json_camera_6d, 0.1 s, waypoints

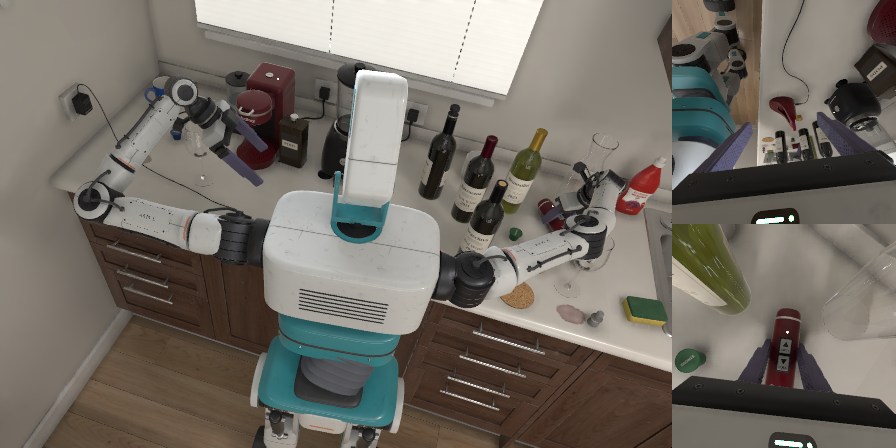R 676 -17 1572, -17 34 93, 97 -11 22, 46. L -193 -154 1274, 57 54 61, -1 -74 67, 120. Base. Camera 1114, 8 -67 -74
{"right": {"position": [0.676, -0.017, 1.572], "rotation": [-0.180, -0.933, 0.312, 0.969, -0.115, 0.217], "gripper": 0.046}, "left": {"position": [-0.193, -0.154, 1.274], "rotation": [-0.818, 0.394, 0.419, -0.015, -0.743, 0.669], "gripper": 0.120}, "base": [0.000, 0.000, 0.000]}

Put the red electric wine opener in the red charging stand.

{"right": {"position": [0.678, -0.018, 1.568], "rotation": [-0.180, -0.932, 0.313, 0.969, -0.115, 0.217], "gripper": 0.036}, "left": {"position": [-0.193, -0.154, 1.275], "rotation": [-0.819, 0.398, 0.413, -0.023, -0.743, 0.669], "gripper": 0.120}, "base": [-0.001, 0.000, 0.000]}
